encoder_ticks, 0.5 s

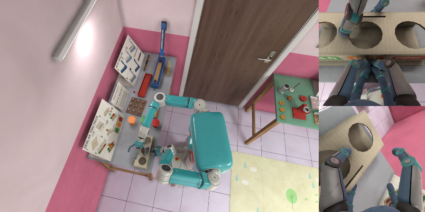R joints 82 36 -73 89 78 -46 78, 557 23 76, 32 58 -75, 95 -20 25, 112, tips 0 -63 123, 62 0 123, 0 63 123, -63 0 123. L joints 112 20 -114 119 -140 67 86, 434 3 15, 68 -16 -72, 33 -81 49, 6, tips 0 10 123, 10 0 123, 0 -9 122, -9 0 122. Torso joints 350. Base. Camera 398 407 1625, -2 -46 -89, -100 3 1
2984,2458,1220,3057,2940,1528,2936,112,0,-63,123,62,0,123,0,63,123,-63,0,123,3326,2276,745,3401,460,2812,3029,6,0,10,123,10,0,123,0,-9,122,-9,0,122,350,0,0,2048

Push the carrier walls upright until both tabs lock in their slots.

2982,2463,1199,3105,2818,1540,3020,112,0,-63,123,63,0,123,0,63,123,-62,0,124,3322,2274,742,3393,456,2807,3027,21,0,14,125,10,0,123,0,-20,126,-20,0,127,349,0,0,2048
